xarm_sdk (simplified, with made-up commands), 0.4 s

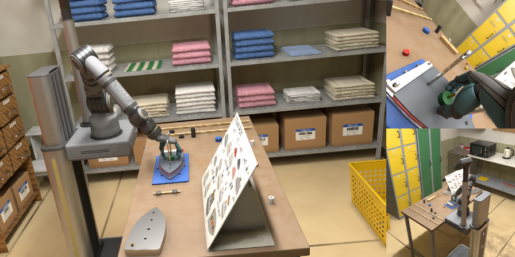R 363 -208 54, 0 0 -100, 100 1 0, 36, tips 13 14 105, 20 63 106, 5 62 105. Base. Camera 504 -1649 728, -2 93 -36, 100 -1 -9
arm.set_servo_cartesian([363.4, -208.1, 53.6, 179.9, -0.1, 90.4])
arm.set_gripper_position(379)
arm.move_thumb(13.0, 13.9, 104.7)
arm.move_index(20.0, 62.7, 106.0)
arm.move_middle(4.8, 62.2, 105.4)
base.move(0.0, 0.0, 0.0)

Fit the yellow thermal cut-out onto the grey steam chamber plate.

arm.set_servo_cartesian([364.0, -208.1, 77.0, 180.0, 0.0, 90.4])
arm.set_gripper_position(371)
arm.move_thumb(13.0, 15.5, 104.7)
arm.move_index(20.0, 63.8, 105.1)
arm.move_middle(4.8, 63.2, 105.4)
base.move(0.3, -0.1, 0.0)
